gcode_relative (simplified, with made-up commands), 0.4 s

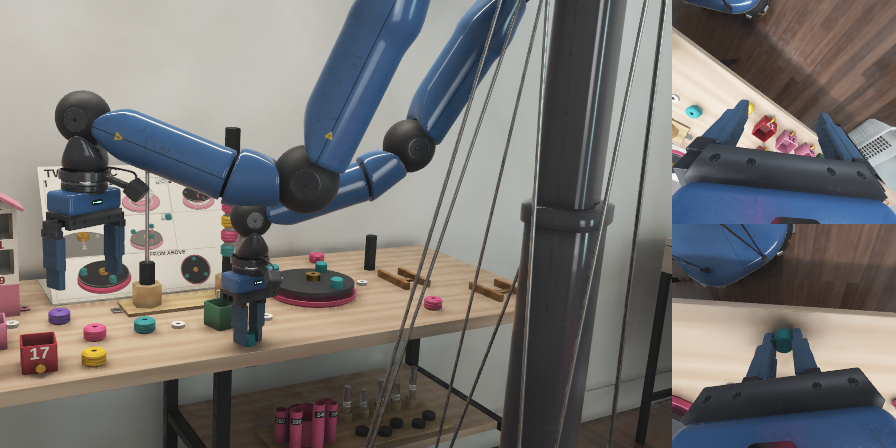R 398 126 777, 0 0 -100, 26 97 0, 25. L 448 454 959, 0 0 -100, 0 100 0, 94. Base. Camera -376 1167 1273, 49 -85 -21, -86 -51 6

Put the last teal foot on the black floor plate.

T1 G91 G1 X9.4 Y-26.4 Z30.3 A0.0 B0.0 C0.2 S19.9
